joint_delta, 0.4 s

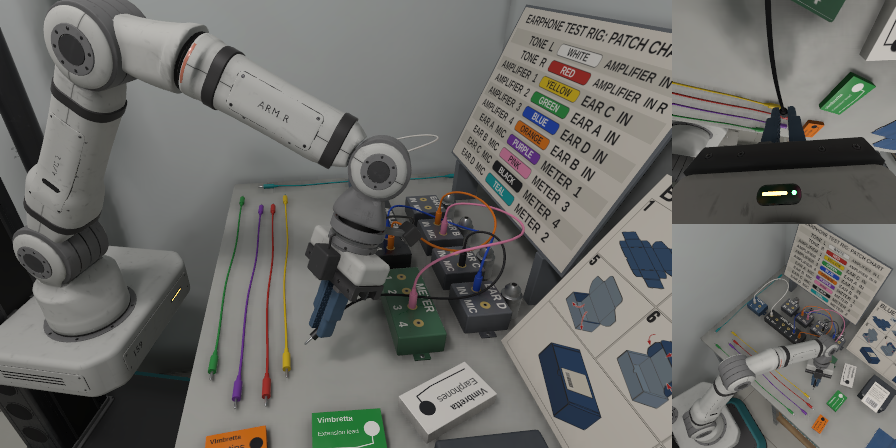R joints 8 27 88 -18 80 -43, 555 -135 871, -29 -26 -92, 66 -76 0, 10. Torso joints 293. Camera 640 -533 1281, -14 84 -53, 99 15 -1

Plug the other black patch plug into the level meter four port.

R538460505622416459490
